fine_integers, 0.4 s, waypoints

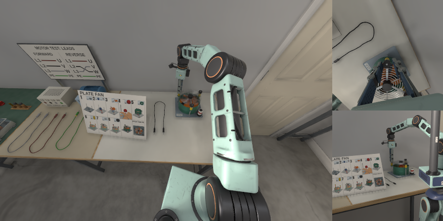R 636 256 150, -1 -1 -100, 100 2 -1, 34. Base. Camera -8 158 711, 59 19 -79, 30 -95 0
63577,25553,14976,-21956,-22456,179,3406,0,0,0

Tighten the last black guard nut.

63578,25577,15017,-9015,-30061,36,3409,2,9,3
